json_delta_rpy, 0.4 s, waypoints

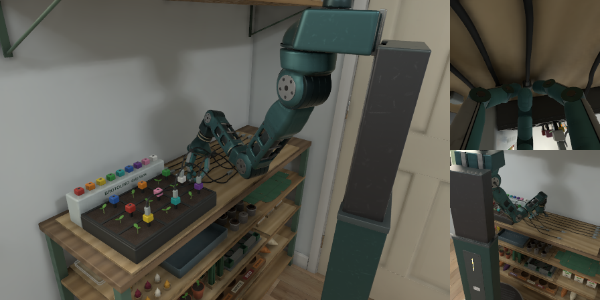R 497 -129 879, -1 59 -81, -72 55 41, 16, tips 0 -15 152, 19 11 153, 11 -6 131. Base. Camera -101 779 1476, 41 -82 -41, -89 -46 3

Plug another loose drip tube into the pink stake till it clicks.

{"arm": {"position": {"x": 0.0, "y": -0.1, "z": 0.2}, "rotation": {"roll": 0.2, "pitch": 0.5, "yaw": 0.0}, "grip": 0.14, "thumb": {"thumb_x": 0.0, "thumb_y": -6.7, "thumb_z": 3.1}, "index": {"index_x": -0.2, "index_y": -0.1, "index_z": 0.1}, "middle": {"middle_x": -0.5, "middle_y": -0.4, "middle_z": 0.2}}, "base": {"forward": -0.2, "left": 0.0, "turn_left": 0.0}}
